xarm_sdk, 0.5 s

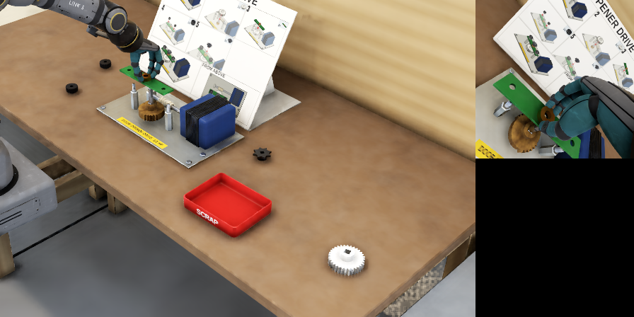R 510 20 122, 0 0 -100, 100 4 0, 18, tips 12 22 104, 20 54 105, 5 52 105. Base. Camera -460 -1306 1058, 56 58 -58, 73 -68 2
arm.set_servo_cartesian([509.6, 20.5, 122.1, -179.9, 0.0, 92.4])
arm.set_gripper_position(192)
arm.move_thumb(12.3, 22.4, 104.3)
arm.move_index(19.9, 54.1, 105.3)
arm.move_middle(4.8, 52.4, 104.9)
base.move(0.0, 0.0, 0.0)

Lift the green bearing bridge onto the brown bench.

arm.set_servo_cartesian([509.8, 155.9, 123.0, -179.9, -0.1, 92.4])
arm.set_gripper_position(39)
arm.move_thumb(13.6, 37.2, 100.5)
arm.move_index(18.5, 45.3, 102.4)
arm.move_middle(5.0, 46.0, 102.4)
